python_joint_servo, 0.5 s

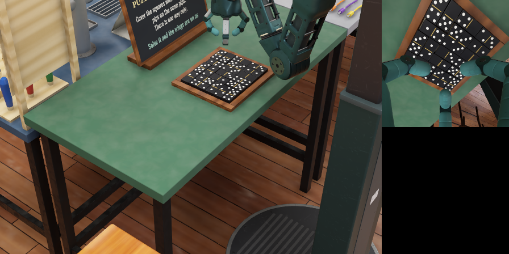R joints 16 7 135 14 -103 166, 403 -68 139, 0 0 -100, -100 -9 0, 46, tips 0 -31 137, 27 16 137, -27 16 137. Torso joints 687. Base. Camera -542 1294 1168, 48 -60 -64, -78 -62 0
arm.servo_j([0.283, 0.116, 2.357, 0.241, -1.806, 2.902])
arm.gripper.move(0.046)
arm.move_thumb(0.000, -0.031, 0.137)
arm.move_index(0.027, 0.016, 0.137)
arm.move_middle(-0.027, 0.016, 0.137)
torso.move(0.687)
base.move(0.000, 0.000, 0.000)

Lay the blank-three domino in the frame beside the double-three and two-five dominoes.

arm.servo_j([0.406, 0.196, 2.356, 0.328, -1.899, 2.855])
base.move(0.000, 0.000, 0.001)
